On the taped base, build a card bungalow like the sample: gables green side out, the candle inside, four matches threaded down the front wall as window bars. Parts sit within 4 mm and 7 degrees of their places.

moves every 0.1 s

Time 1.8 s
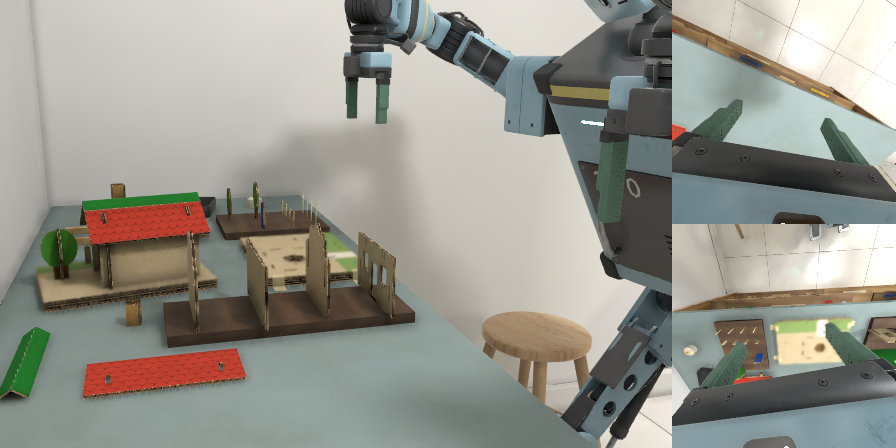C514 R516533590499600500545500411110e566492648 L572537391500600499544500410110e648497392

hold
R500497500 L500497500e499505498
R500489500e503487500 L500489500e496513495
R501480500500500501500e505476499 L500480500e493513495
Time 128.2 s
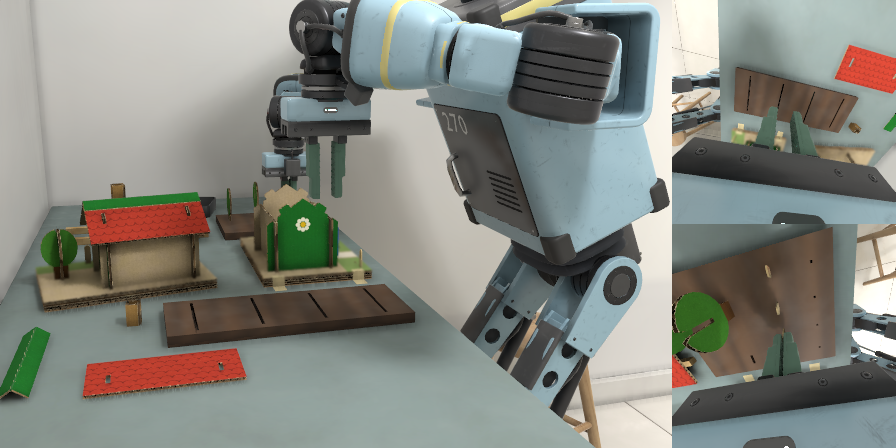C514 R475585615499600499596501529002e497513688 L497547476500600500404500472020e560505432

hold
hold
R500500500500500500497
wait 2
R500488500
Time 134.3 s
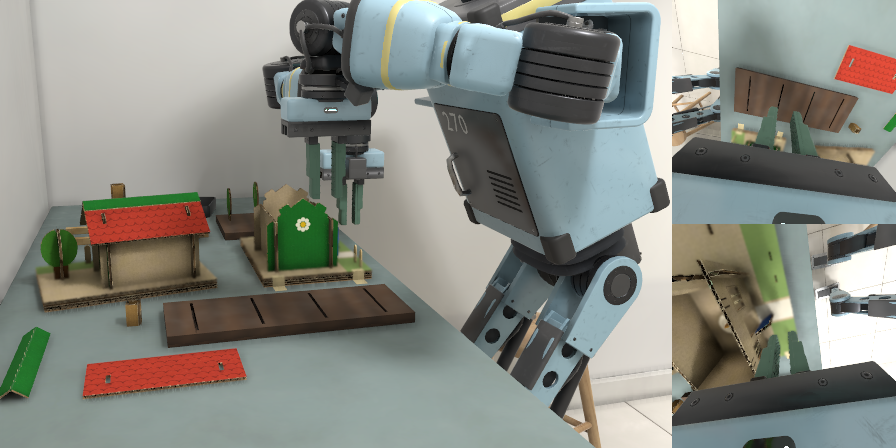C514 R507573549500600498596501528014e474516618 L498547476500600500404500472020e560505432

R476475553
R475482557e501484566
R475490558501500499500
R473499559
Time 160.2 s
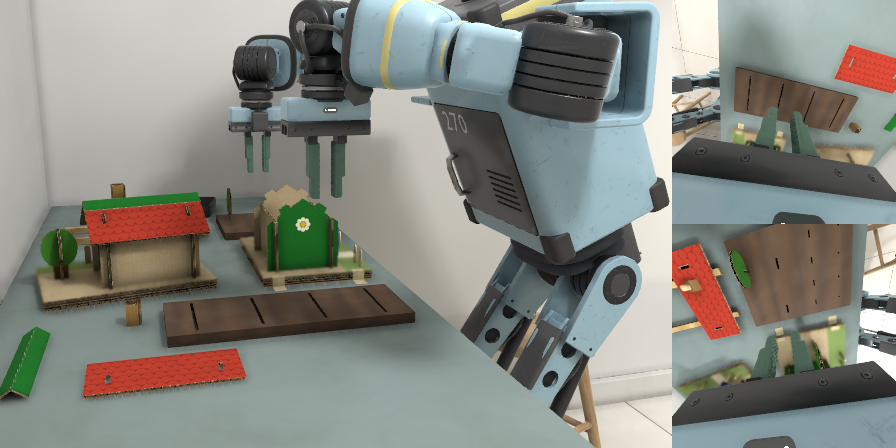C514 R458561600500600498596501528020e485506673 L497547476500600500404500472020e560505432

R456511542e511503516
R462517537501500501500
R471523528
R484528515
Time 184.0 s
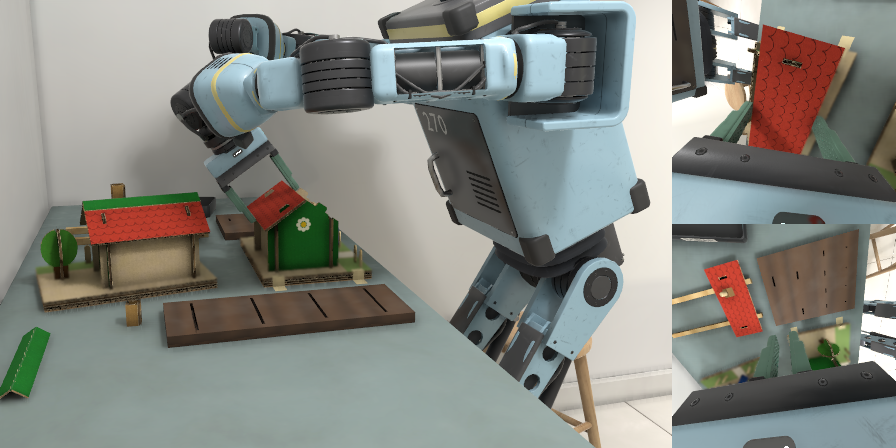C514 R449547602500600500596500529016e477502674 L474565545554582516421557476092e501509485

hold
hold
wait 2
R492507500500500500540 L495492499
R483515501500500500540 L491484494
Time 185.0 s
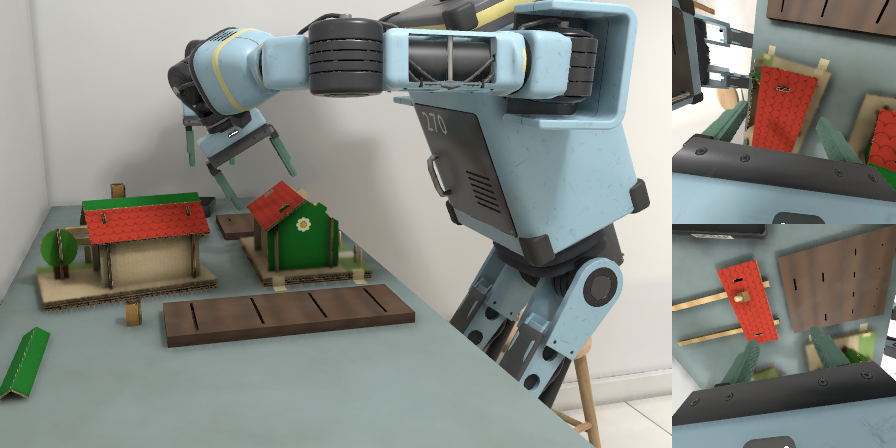C514 R434559602500600500596500529079e474507669 L473557531546588514416548475096e506501472

R462534501 L515490439496500514500e535481440
R467531501 L516490439496500514500e540485444
R475526501 L515490440496500514500e544485450
R482523501 L515491440496500514500
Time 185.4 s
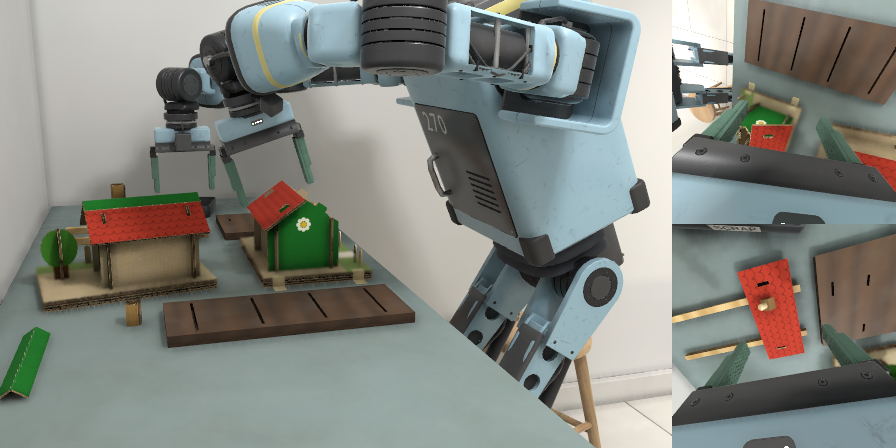C514 R420573602500600500596500529102e471512661 L479552504525596508408526472096e523494448

R490518500 L514492446496500512500
R496513500500500501500 L512492453496500510500
R498508500 L510493461497500509500
R499505501 L508494469497500507500
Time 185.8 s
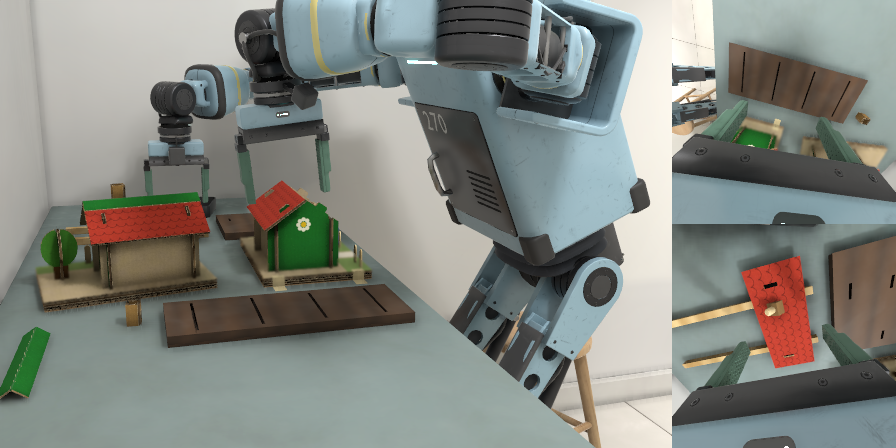C514 R417579602499600500596501529102e470515659 L485549483508600503405509471096e541493434

L505496478498500505500
L504497484499500503500e515497493
R500500500 L503498486499500503500
L503498486499500503500
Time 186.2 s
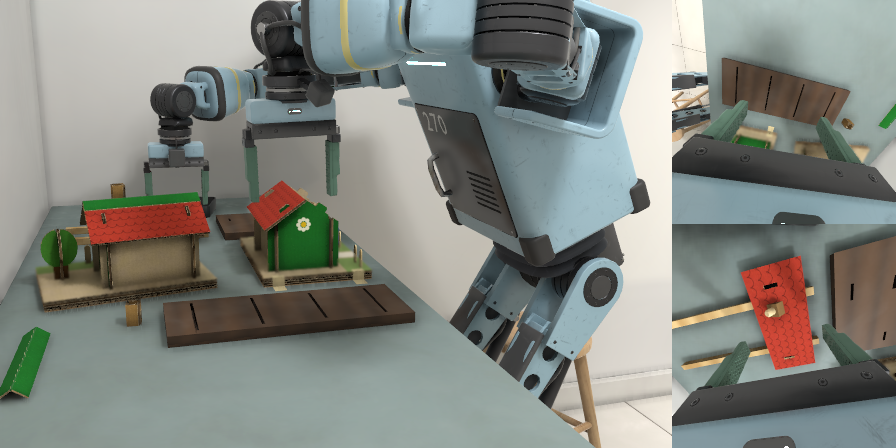C514 R417579602499600500596501529102e470515659 L487548475502600501404502471096e549492430

L502498491499500502500
hold
hold
hold
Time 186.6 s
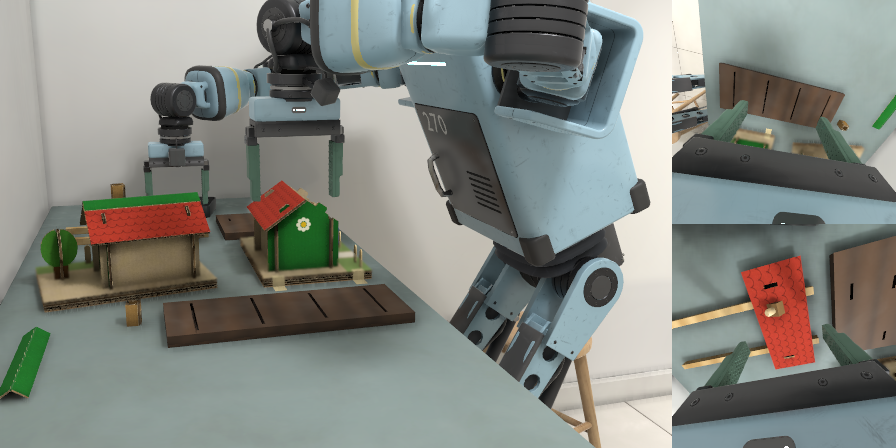C514 R417579602499600500596501529102e470515659 L487547473500600500404500471096e551492429

hold
R501511501499500500493
R501521501
R500524502500500501500e501507499
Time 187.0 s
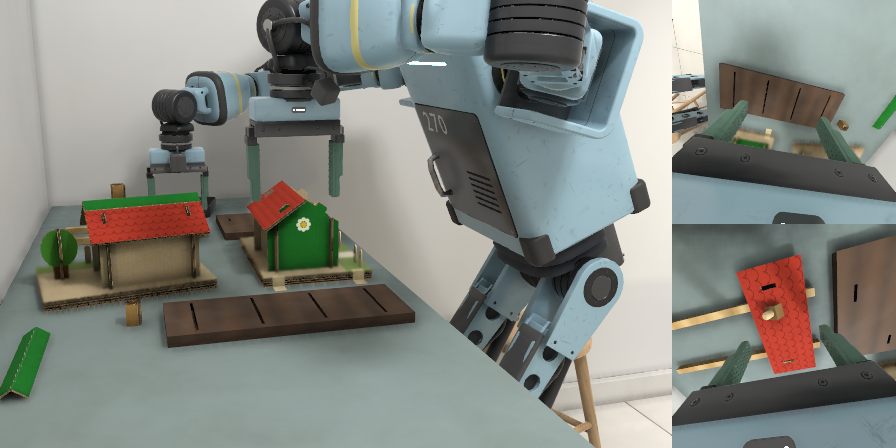C514 R417584603499600499596501529095e471517659 L487547473500600500404500471096e551492429

R500519501
R500514500
R501510500
R500506500
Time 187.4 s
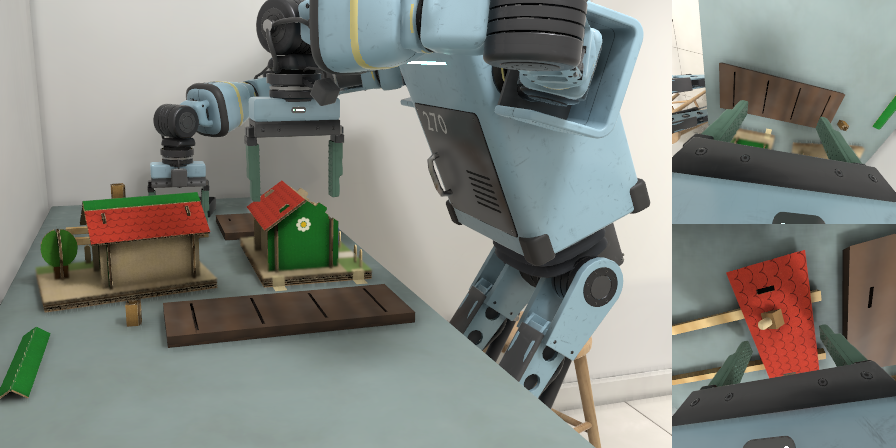C514 R417590603498600499596502529095e471519658 L487547473500600500404500471096e551492429

R500504500
hold
hold
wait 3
R500500500500500500497
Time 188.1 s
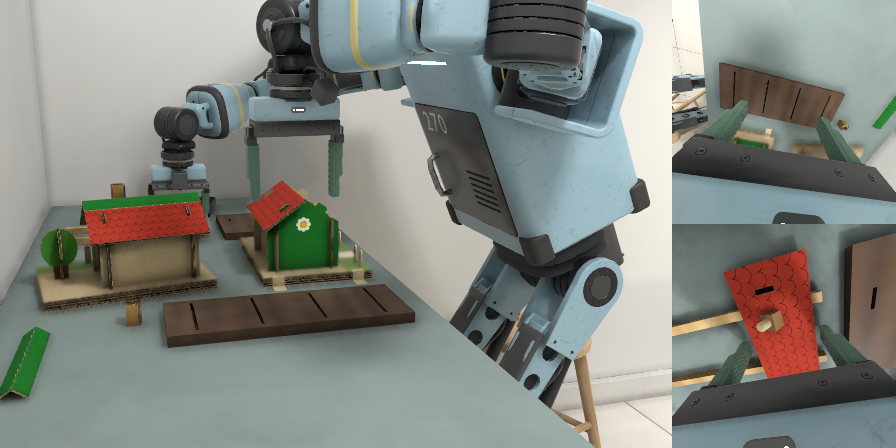C514 R418591603498600499596502529095e471520658 L487547473500600500404500471096e551492429

hold
R500500500500500500497
hold
R500500500500500500497
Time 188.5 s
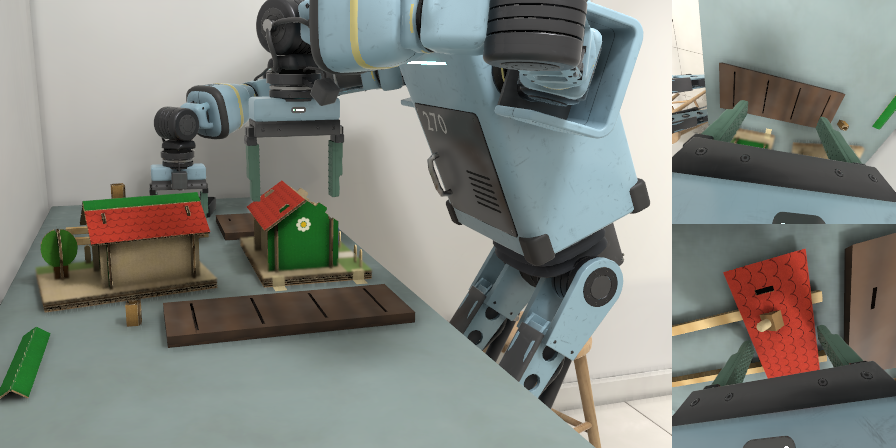C514 R418591603498600499596502529089e471520658 L487547473500600500404500471096e551492429

hold
R500500500500500500497
hold
R500500500500500500497
hold
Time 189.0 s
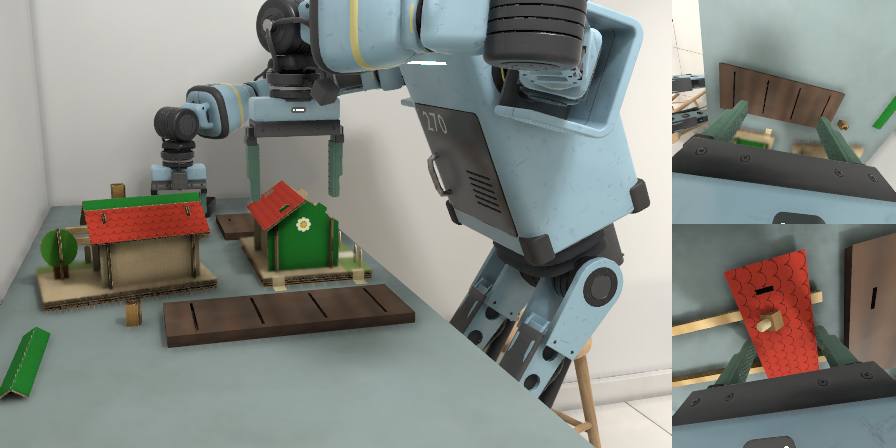C514 R418591603498600499596502529082e471520658 L487547473500600500404500471096e551492429

hold
hold
R500492500
R501483498
R506475490499500501500
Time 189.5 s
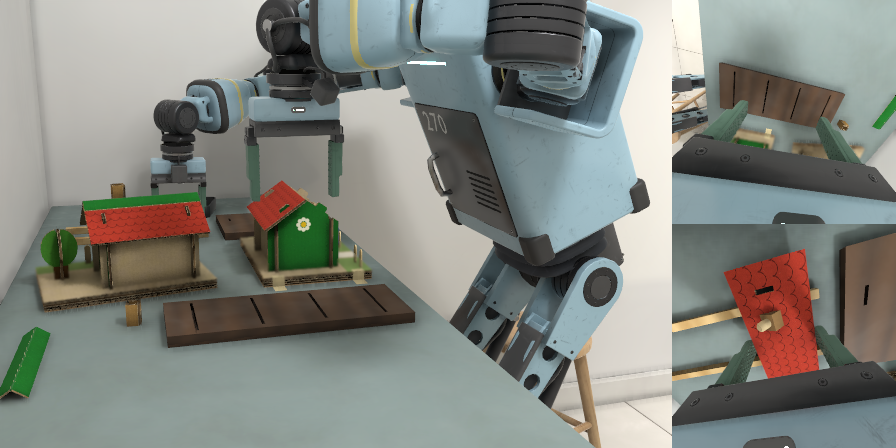C514 R418587602498600499596502529082e471518659 L487547473500600500404500471096e551492429

R514472481499500503500
R521468469499500506500
R527466461498500507500e497485498
R530466456497500507500e495485493
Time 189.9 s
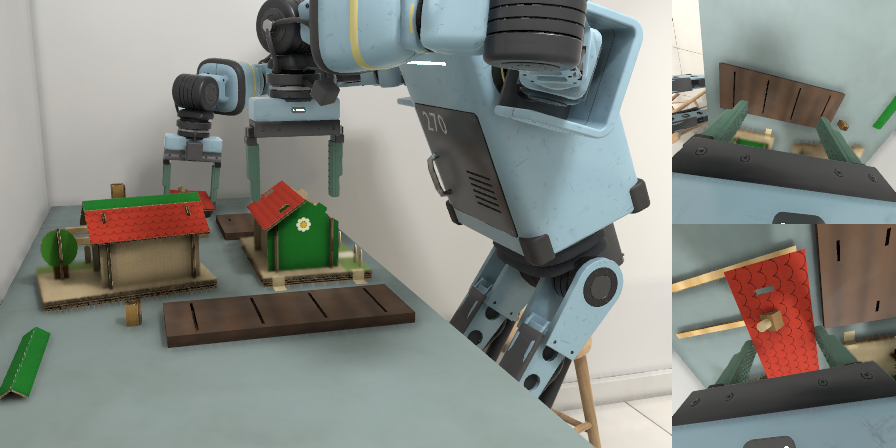C514 R428572588489599496595512528082e470513660 L487547473500600500404500471096e551492429

R531468456498500507500e493487486
R531470454498500508500e491489479
R531472454497500508500e491490475
R535476454497500508500e491491471
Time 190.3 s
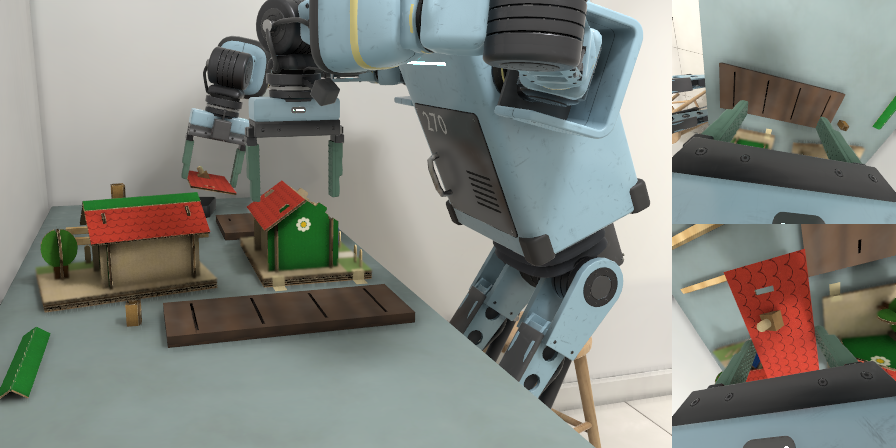C514 R442559569477597492593524528082e467508652 L487547473500600500404500471096e551492429

R538479457497500508500e491490468
R545481467497500509500
R552483479498500509500
R557490487497500509500
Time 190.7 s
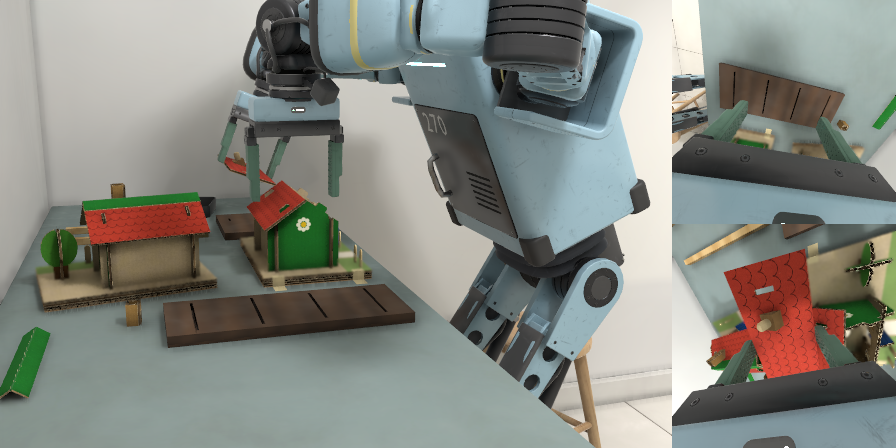C514 R463552556464593488589538526082e464504640 L487547473500600500404500471096e551493429

R558501491497500509500
R558509493497500509500
R557513493497500509500e500490452
R553514493498500508500e504474443
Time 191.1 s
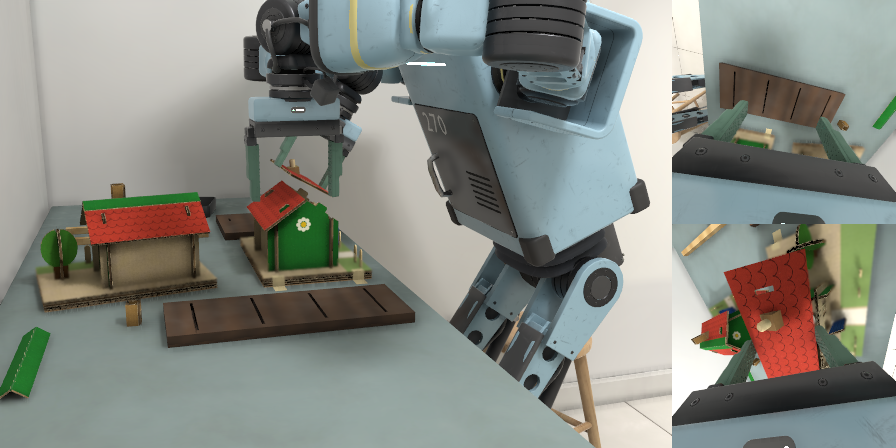C514 R488555554452586483583551524082e463503624 L487547473500600500404500471096e551492429

R545513494498500507500e509468441
R534516495498501505500e512475448
R522517495499501504500e511489459
R510515496499500502500e507501477
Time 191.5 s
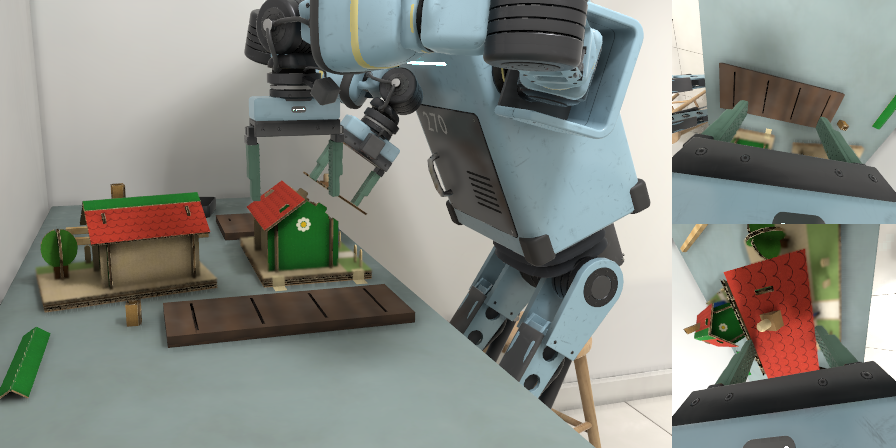C514 R502563552446582481579557523082e468493601 L487547473500600500404500471096e551492429

R501513498e502506493
R497508499
R498505499
hold
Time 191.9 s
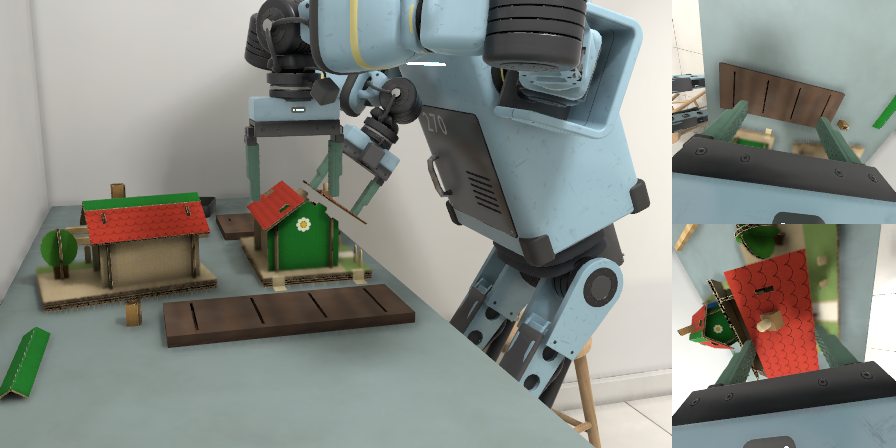C514 R501566551446582481579557523082e468495599 L487547473500600500404500471096e551492429

hold
hold
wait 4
R494496499
R489492498
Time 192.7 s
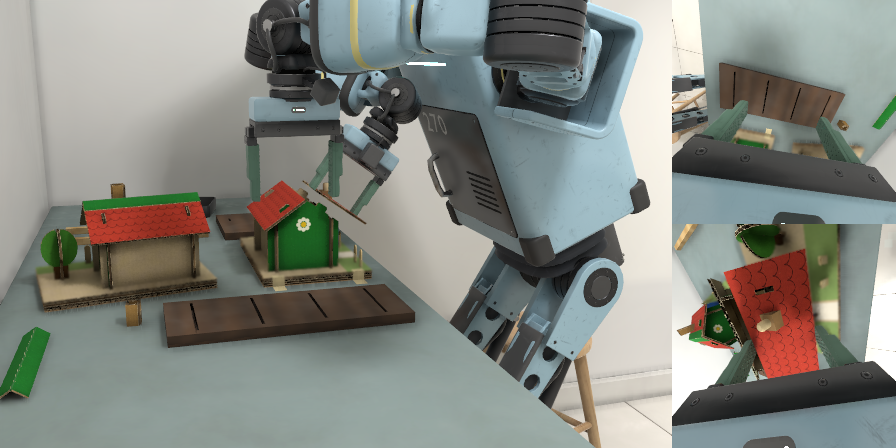C514 R500565551446582481579557523082e468495600 L487547473500600500404500471096e551492429

R486492497501500500500
R485494497
R489498497
R495501498
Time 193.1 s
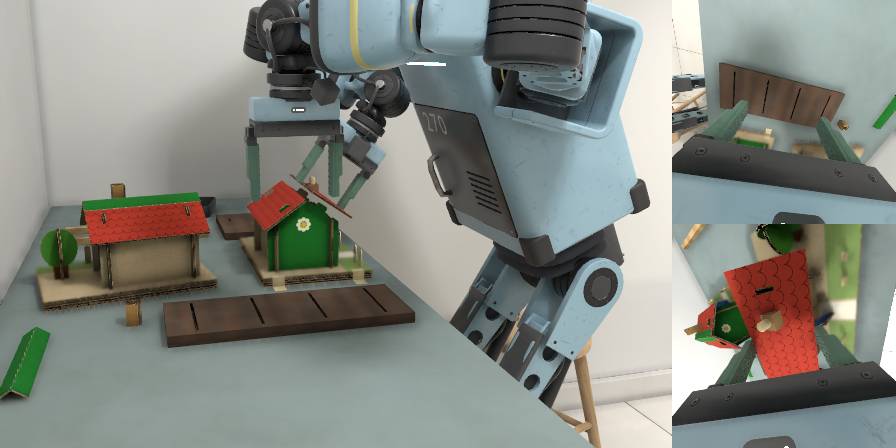C514 R495563549446582482579557523082e467492605 L487547473500600500404500471096e551492429

R499502500
hold
hold
hold
R500501500
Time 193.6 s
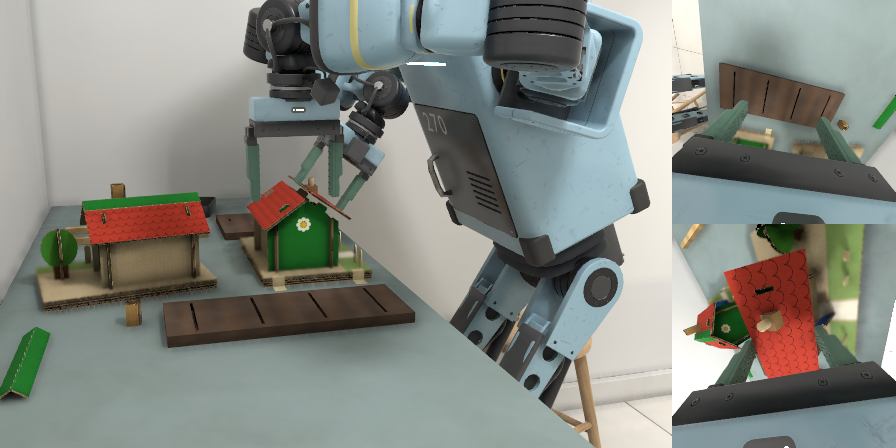C514 R494563549446582482579557523082e467492605 L487547473500600500404500471096e551492429

R499502499
R497503499
R497504499
R497504499
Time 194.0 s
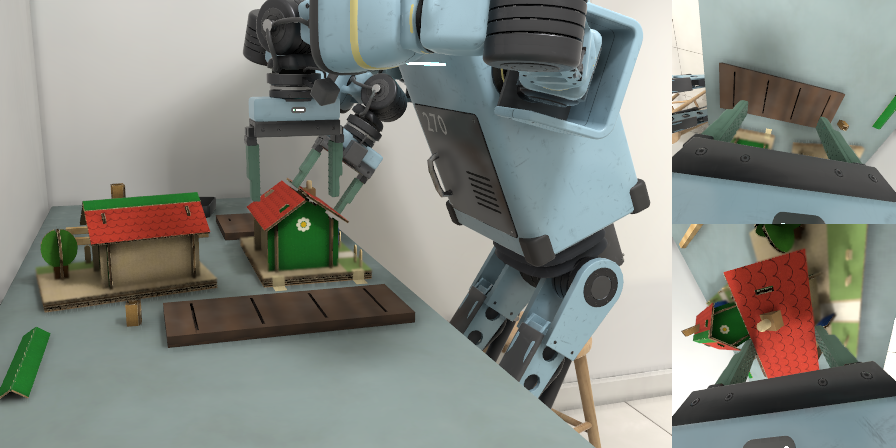C514 R493565549446582482579557523082e466493605 L487547473500600500404500471096e551492429

R498504499
R498503500
R497504500
hold
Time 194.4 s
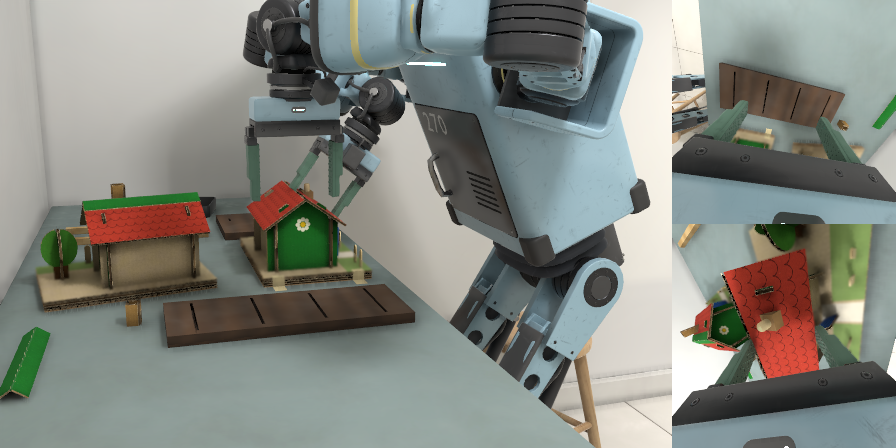C514 R492566549445582481578558523083e466494605 L488547473500600500404500471096e551492429

R500500500500500500500
hold
hold
hold
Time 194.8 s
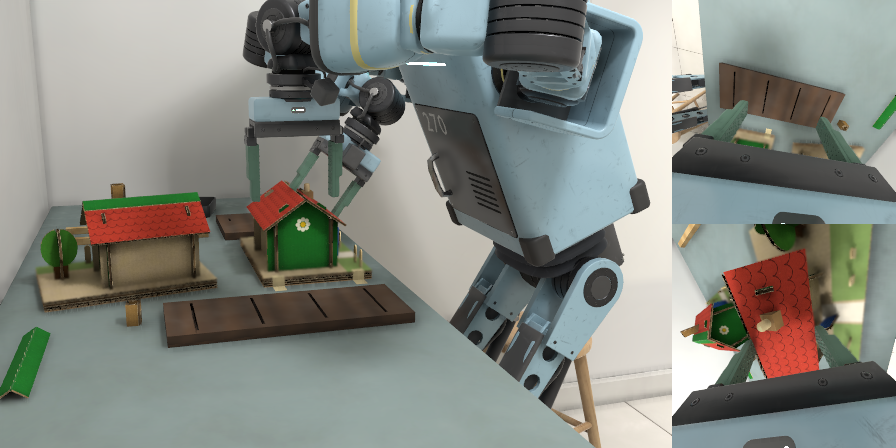C514 R492566549445582481578558523082e466494605 L487547473500600500404500471096e551492429

hold
hold
hold
R501500500
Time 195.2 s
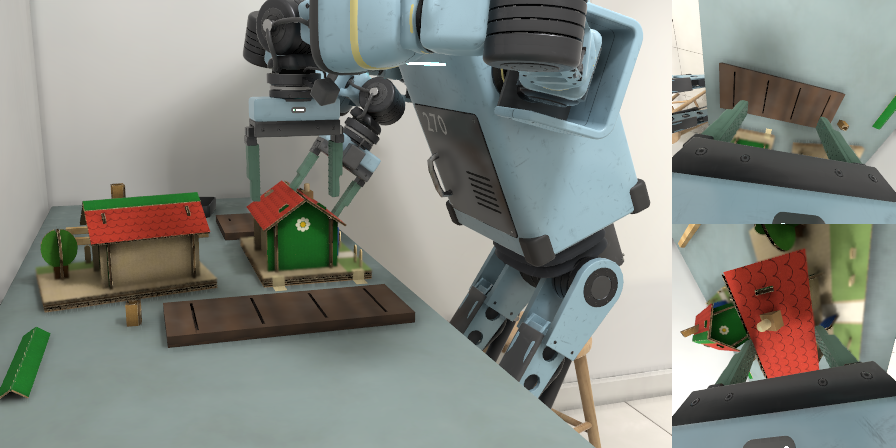C514 R492566549445582482578558523082e466494605 L487547473500600500404500471096e551492429

R501499500500500500507
hold
hold
hold
R506491502 L498505491500499500460
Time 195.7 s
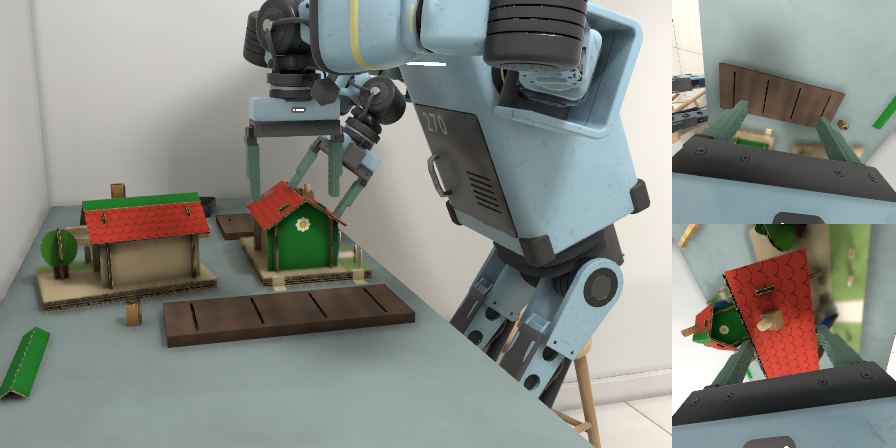C514 R493565549445582481578558523089e466494605 L487547473500600500404500471096e551492429

R510481504500500499500 L495510480500497500460
R501471506501500497500 L493515470500495500464
R487466508502500495500 L491518463500494500500
R469468511502500492500 L488522457500493500500
